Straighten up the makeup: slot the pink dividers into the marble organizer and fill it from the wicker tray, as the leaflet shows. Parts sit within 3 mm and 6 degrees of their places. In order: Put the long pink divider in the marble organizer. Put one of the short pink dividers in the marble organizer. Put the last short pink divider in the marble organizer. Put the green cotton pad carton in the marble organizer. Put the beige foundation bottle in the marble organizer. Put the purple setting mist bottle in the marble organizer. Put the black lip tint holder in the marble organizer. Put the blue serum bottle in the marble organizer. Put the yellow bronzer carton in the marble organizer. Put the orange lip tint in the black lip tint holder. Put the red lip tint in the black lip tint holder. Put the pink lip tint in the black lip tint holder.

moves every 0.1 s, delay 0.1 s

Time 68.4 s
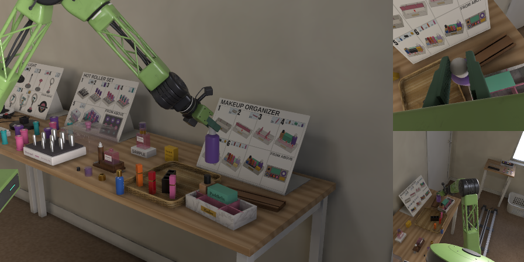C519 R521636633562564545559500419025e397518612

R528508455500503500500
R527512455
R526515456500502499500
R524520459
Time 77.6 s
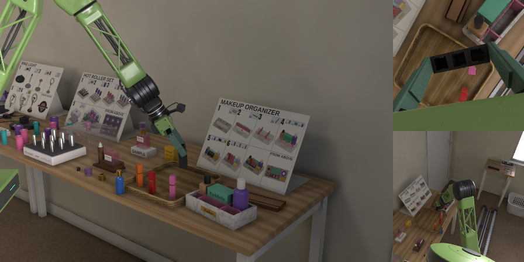C519 R490654638553584506511500401093e385510628

R509498490500495498500
R508498490500495498500
R508499490500495498500
R509499488500493498500
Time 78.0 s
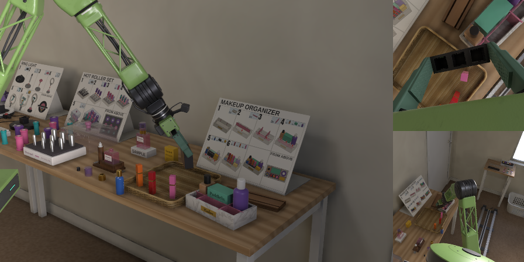C519 R493653634554584509518499402093e386510625

R517499480500488497500
R524498471500484497500
R526501467500482498500
R525503468500482500500
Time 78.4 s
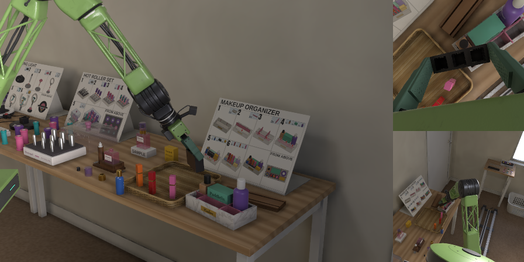C519 R501653624554582520537498407093e390513617

R523506469500482502500
R521510470499482503500
R519516472497484504500
R515523476497486505500
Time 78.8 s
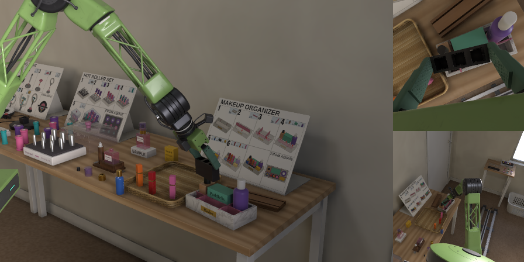C519 R511657611544584532560499420093e401521605

R509529485498492504500
R503529494
R500522500499500500500
R499514500
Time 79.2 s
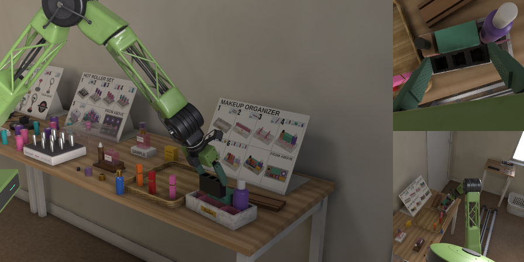C519 R514668606537587534568500427093e411530599

R500507500
hold
hold
hold
R500502501
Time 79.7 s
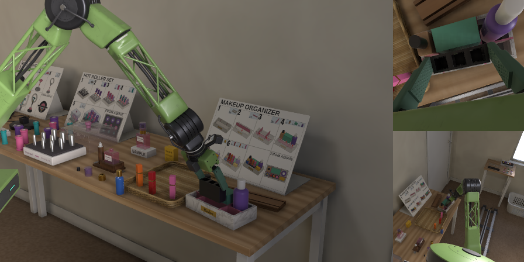C519 R514671606537587534568500427093e413531599

R500506501
R500511501
R499515501
R500517501
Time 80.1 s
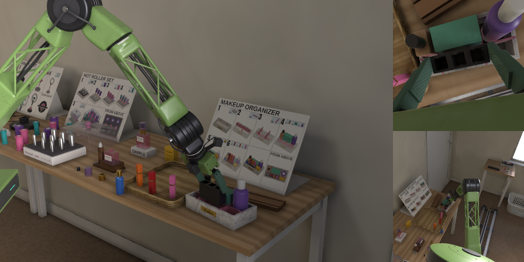C519 R514675606537587534568500427093e416534599

R500517500
R500514500
R500512500
R500510500
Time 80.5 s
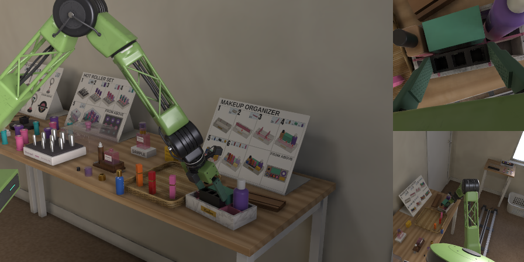C519 R514681606537587534568500427093e418536598

R500508500
R499505500
R499503500
hold
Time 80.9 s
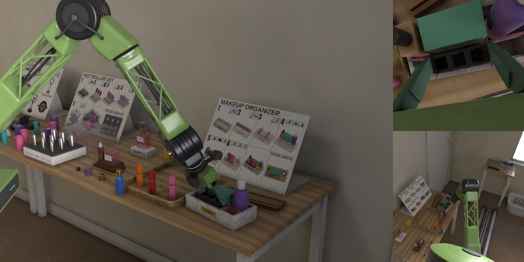C519 R514685606537587534568500427093e421539598

hold
R500500500500499500510
R500500500500499500508
hold
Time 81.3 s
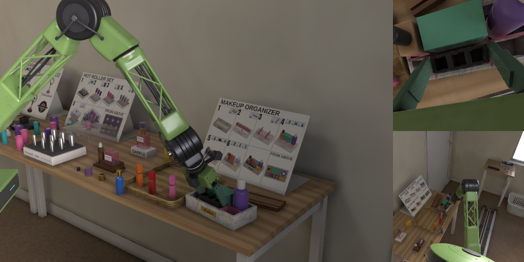C519 R514685606536587534568500427100e421539598

hold
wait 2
R500490500
R500478500
R500462500
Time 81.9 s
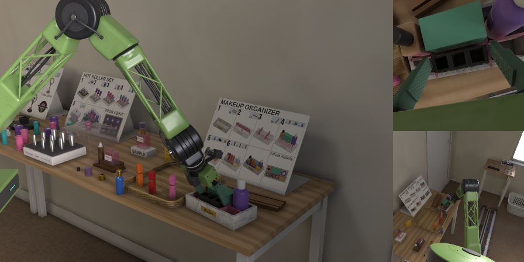C519 R514680606536587534569500427101e418536598

R501455500
R500456500
R500464500
R501476500
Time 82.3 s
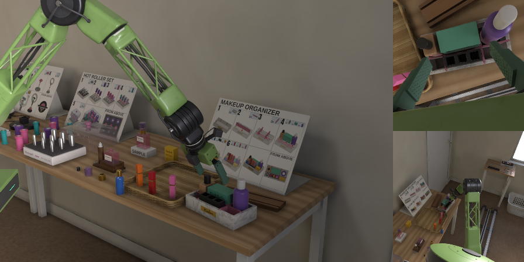C519 R514664606537587534568500427101e411529600

R501484500
R500493500
hold
hold
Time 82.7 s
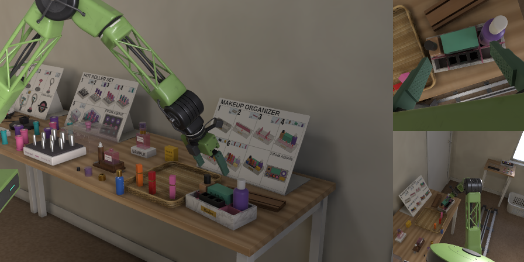C519 R514658606536587534569500427101e407526601

hold
B500501500
B494505497
B484513493
B473523487
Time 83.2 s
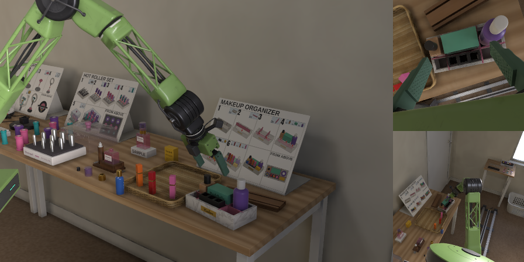C519 R513659606536587534568500427101e406526601

B464530483
B457535480
B453537479
B452536478
